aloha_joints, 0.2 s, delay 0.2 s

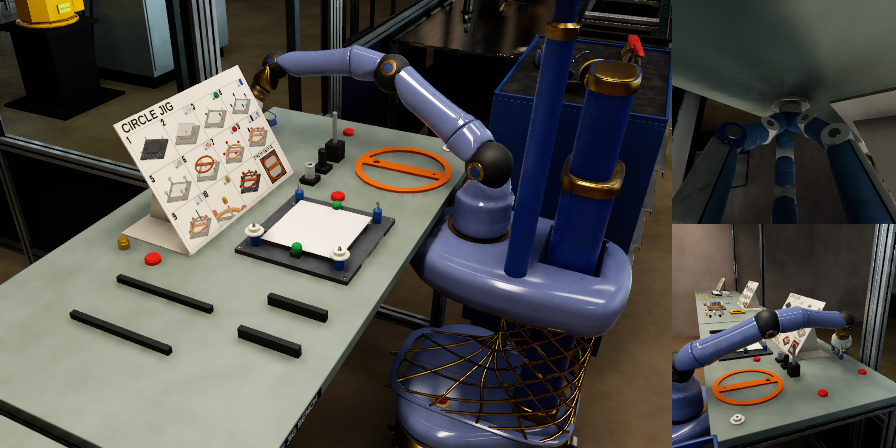R joints 23 59 42 49 -1 57 -121, 763 65 29, 36 54 -76, -50 80 33, 0, tips 0 -5 146, 6 5 147, -6 5 148. Torso joints 377. Base. Camera -186 1346 747, 37 -77 -53, -90 -43 0
[0.399, 1.031, 0.738, 0.859, -0.013, 1.000, -2.106, 0.00, 0.000, -0.005, 0.146, 0.006, 0.005, 0.147, -0.006, 0.005, 0.148, 0.377, 0.000, 0.000, 0.000]

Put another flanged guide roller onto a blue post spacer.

[0.563, 0.923, 0.784, 1.121, 0.024, 0.916, -2.167, 0.00, 0.000, 0.001, 0.143, -0.004, -0.003, 0.141, 0.005, -0.003, 0.142, 0.377, 0.000, 0.000, 0.000]
